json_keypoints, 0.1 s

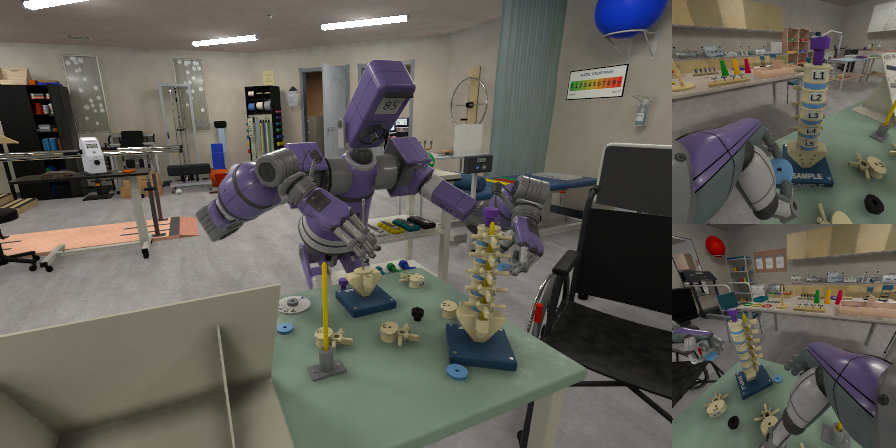R 540 -220 231, -7 57 -82, 99 13 0, 96, tips 15 -12 123, 21 106 124, 4 106 125, -13 107 122. L 628 93 136, -16 -50 -85, -95 30 0, 20, tips 16 -23 106, 17 -70 107, 6 -45 65, -10 -42 58. Base. Camera 1179 -527 473, -89 36 -28, 38 92 -2
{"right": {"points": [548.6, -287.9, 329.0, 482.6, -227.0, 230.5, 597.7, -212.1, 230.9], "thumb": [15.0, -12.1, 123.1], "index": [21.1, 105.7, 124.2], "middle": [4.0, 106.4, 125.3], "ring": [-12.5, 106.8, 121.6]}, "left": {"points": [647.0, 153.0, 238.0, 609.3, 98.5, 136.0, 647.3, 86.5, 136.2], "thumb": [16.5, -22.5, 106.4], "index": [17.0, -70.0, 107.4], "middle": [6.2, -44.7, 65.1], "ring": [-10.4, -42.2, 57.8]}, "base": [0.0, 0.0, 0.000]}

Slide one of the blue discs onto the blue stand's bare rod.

{"right": {"thumb": [14.9, -12.0, 123.1], "index": [21.1, 105.6, 124.3], "middle": [3.9, 106.3, 125.3], "ring": [-12.6, 106.7, 121.6]}, "left": {"points": [613.8, 134.6, 268.7, 574.5, 82.6, 167.1, 596.7, 71.8, 167.1], "thumb": [16.5, -25.5, 105.1], "index": [17.2, -64.2, 105.8], "middle": [6.1, -44.7, 63.1], "ring": [-10.4, -43.2, 55.8]}}
